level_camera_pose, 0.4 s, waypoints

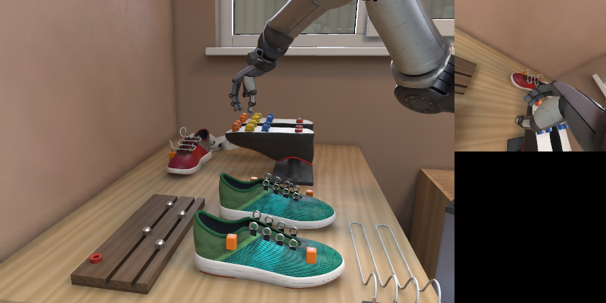R 42 145 935, 0 100 1, -66 0 75, 29, tips 12 18 105, 20 60 105, 5 60 105, -8 34 55. Base. Camera 382, 0 27 96, 100 0 0
R510536484500600501434500575029t500500500i500500500m500500500r500500500 B500500500

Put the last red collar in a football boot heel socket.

R484540451500600500413500549030r500500499
